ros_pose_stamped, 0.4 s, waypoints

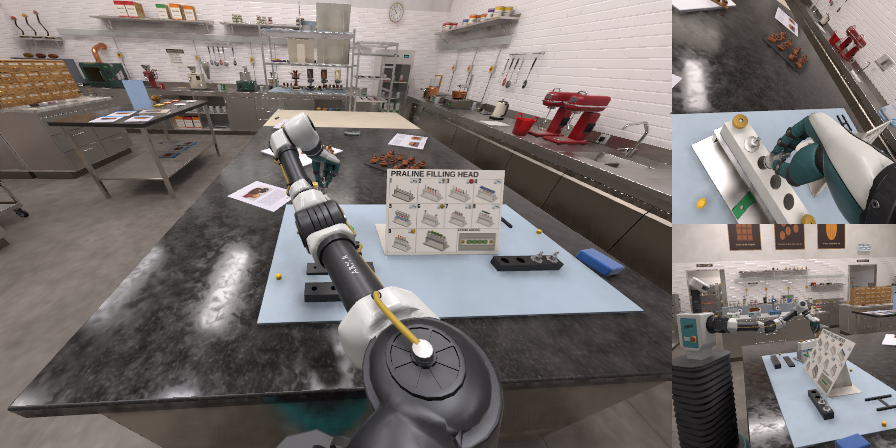R 477 -693 216, 0 0 -100, -16 -99 0, 7, tips 15 33 124, 24 54 125, 7 56 125, -10 43 56, -22 42 51. Base. Head -58 34. Camera 58 -81 563, 41 -70 -58, -85 -53 3
pose: {position: {x: 0.4767, y: -0.6933, z: 0.2155}, orientation: {x: -0.997, y: 0.082, z: 0.000, w: 0.001}}
gripper: {position: 0.0071}
thumb: {thumb_x: 0.0151, thumb_y: 0.0329, thumb_z: 0.1243}
index: {index_x: 0.0237, index_y: 0.0542, index_z: 0.1254}
middle: {middle_x: 0.0067, middle_y: 0.0557, middle_z: 0.1252}
ring: {ring_x: -0.0098, ring_y: 0.0429, ring_z: 0.0558}
little: {little_x: -0.0218, little_y: 0.0418, little_z: 0.0510}
base: {forward: 0.0000, left: 0.0000, turn_left: 0.000}
head: {pan: -1.016, tilt: 0.599}

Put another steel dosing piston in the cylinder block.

pose: {position: {x: 0.4783, y: -0.6930, z: 0.2075}, orientation: {x: -0.996, y: 0.084, z: 0.002, w: 0.000}}
gripper: {position: 0.0000}
thumb: {thumb_x: 0.0155, thumb_y: 0.0466, thumb_z: 0.1202}
index: {index_x: 0.0224, index_y: 0.0496, index_z: 0.1234}
middle: {middle_x: 0.0058, middle_y: 0.0457, middle_z: 0.1202}
ring: {ring_x: -0.0099, ring_y: 0.0431, ring_z: 0.0555}
little: {little_x: -0.0213, little_y: 0.0415, little_z: 0.0514}
head: {pan: -1.007, tilt: 0.598}
